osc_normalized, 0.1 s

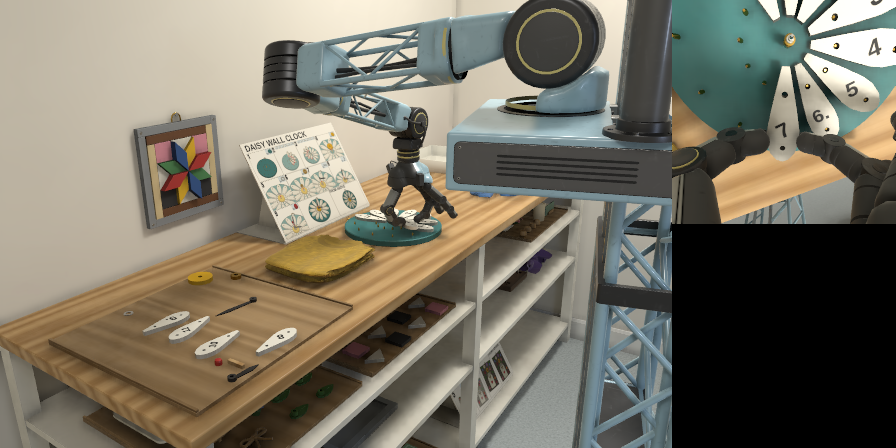R 427 -509 50, -3 -3 -100, -69 -73 4, 27, tips 0 -27 158, 30 117 162, 0 23 161, -30 121 160. Base. Camera 4 1023 583, 37 -87 -32, -93 -38 -3

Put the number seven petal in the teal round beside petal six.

[0.000, 0.000, 0.000, 0.000, 0.000, 0.000, 0.84, 0.000, 0.000, 0.000, 0.000, 0.000, 0.000, 0.000, 0.000, 0.000, 0.000, 0.000, 0.000, 0.000, 0.000, 0.000]
